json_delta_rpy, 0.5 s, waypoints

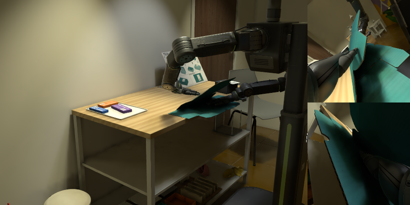R 351 -68 761, 28 20 -94, 77 53 34, 25, tips 46 87 62, 23 120 82, 4 129 85, -15 122 82, -33 103 71. L 421 172 855, -5 -28 -96, 18 94 -29, 25, tips 49 -87 61, 23 -120 81, 3 -128 86, -15 -122 82, -34 -103 72. Base. Camera -521 1587 1339, 62 -73 -27, -76 -64 -1

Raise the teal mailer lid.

{"right": {"position": {"x": -2.6, "y": -1.4, "z": -10.8}, "rotation": {"roll": -1.8, "pitch": 2.7, "yaw": 0.2}, "grip": 0.13, "thumb": {"thumb_x": 0.2, "thumb_y": 0.1, "thumb_z": 0.0}, "index": {"index_x": 0.0, "index_y": -9.8, "index_z": 8.9}, "middle": {"middle_x": 1.0, "middle_y": -14.7, "middle_z": 14.0}, "ring": {"ring_x": -0.6, "ring_y": -4.3, "ring_z": 4.4}, "little": {"little_x": 0.0, "little_y": 0.2, "little_z": -0.3}}, "left": {"position": {"x": 27.9, "y": -0.8, "z": 14.1}, "rotation": {"roll": -1.9, "pitch": 0.4, "yaw": 2.5}, "grip": 0.32, "thumb": {"thumb_x": 0.8, "thumb_y": 1.2, "thumb_z": 1.4}, "index": {"index_x": 0.1, "index_y": 0.0, "index_z": -0.6}, "middle": {"middle_x": 0.0, "middle_y": -0.1, "middle_z": -0.1}, "ring": {"ring_x": 0.0, "ring_y": -0.4, "ring_z": -0.2}, "little": {"little_x": -0.3, "little_y": -1.1, "little_z": -1.7}}, "base": {"forward": 0.0, "left": -0.1, "turn_left": 0.0}}
